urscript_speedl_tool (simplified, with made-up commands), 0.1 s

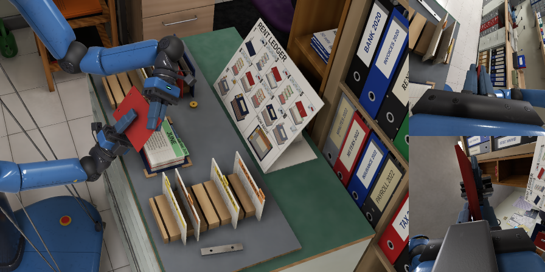R -136 1080 1006, 63 -72 29, 68 69 26, 28. L -84 1052 948, -17 48 -86, -68 -69 -25, 8. Base. Camera 1309, 4 75 66, 100 -5 0

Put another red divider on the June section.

right: speedl(in_tool([0.000, 0.000, 0.000, 0.00, 0.00, 0.00]), a=5)
right: rq_move(255)
left: speedl(in_tool([0.000, 0.000, 0.000, 0.00, 0.00, 0.00]), a=5)
left: rq_move(255)
set_base([0.000, 0.000, 0.00])
